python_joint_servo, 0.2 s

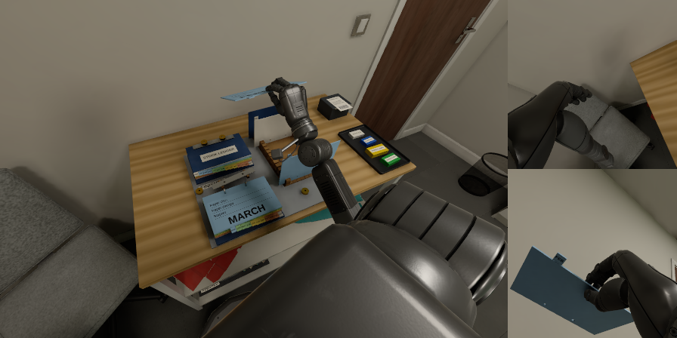R joints -9 21 25 120 53 0 -27, 460 -433 349, 97 -19 -16, 16 -1 99, 0, tips 14 40 124, 23 53 125, 5 53 125, -10 43 56, -22 42 51. L joints 86 34 -50 97 58 -106 47, 525 172 441, 0 0 -100, -100 0 0, 96, tips 15 12 123, 21 -106 124, 4 -106 125, -13 -107 122, -28 -104 102. Torso joints 375. Base. Head -38 50. Camera 53 -49 663, 50 -40 -77, -62 -79 0
right.servo_j([-0.160, 0.373, 0.433, 2.092, 0.916, 0.005, -0.479])
right.gripper.move(0.000)
right.move_thumb(0.014, 0.040, 0.124)
right.move_index(0.023, 0.053, 0.125)
right.move_middle(0.005, 0.053, 0.125)
right.move_ring(-0.010, 0.043, 0.056)
right.move_little(-0.022, 0.042, 0.051)
left.servo_j([1.506, 0.586, -0.875, 1.694, 1.005, -1.847, 0.819])
left.gripper.move(0.096)
left.move_thumb(0.015, 0.012, 0.123)
left.move_index(0.021, -0.106, 0.124)
left.move_middle(0.004, -0.106, 0.125)
left.move_ring(-0.013, -0.107, 0.122)
left.move_little(-0.028, -0.104, 0.102)
torso.move(0.375)
base.move(0.000, 0.000, 0.000)
head.move(-0.664, 0.873)

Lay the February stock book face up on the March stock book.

right.servo_j([-0.227, 0.295, 0.265, 2.110, 0.819, 0.252, -0.530])
right.gripper.move(0.001)
right.move_thumb(0.016, 0.058, 0.117)
right.move_index(0.021, 0.045, 0.122)
right.move_middle(0.005, 0.044, 0.120)
right.move_ring(-0.011, 0.043, 0.055)
right.move_little(-0.021, 0.041, 0.052)
